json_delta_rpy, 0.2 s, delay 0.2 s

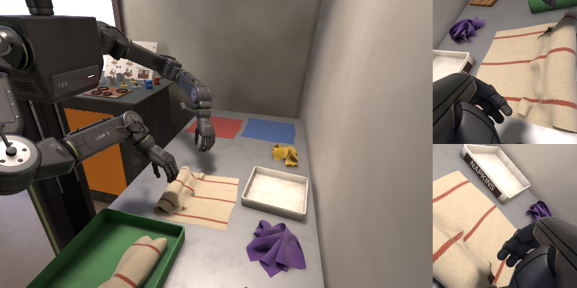R 439 -62 913, 0 0 -100, 99 10 0, 33, tips 13 16 105, 18 61 105, 3 62 105, -10 62 102, -23 64 92. L 478 162 912, -26 0 -97, -69 70 19, 33, tips 13 -16 104, 18 -62 105, 3 -62 105, -11 -62 102, -23 -64 91. Base. Camera 755 -643 1383, -22 85 -48, 97 26 3

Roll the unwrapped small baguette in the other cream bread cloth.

{"right": {"grip": 0.89, "thumb": {"thumb_x": 4.6, "thumb_y": -9.4, "thumb_z": -1.7}, "index": {"index_x": 0.5, "index_y": 6.2, "index_z": -0.5}, "middle": {"middle_x": 0.6, "middle_y": 6.0, "middle_z": 0.1}, "ring": {"ring_x": -0.5, "ring_y": 6.3, "ring_z": -0.4}, "little": {"little_x": -2.5, "little_y": 5.0, "little_z": -1.4}}}
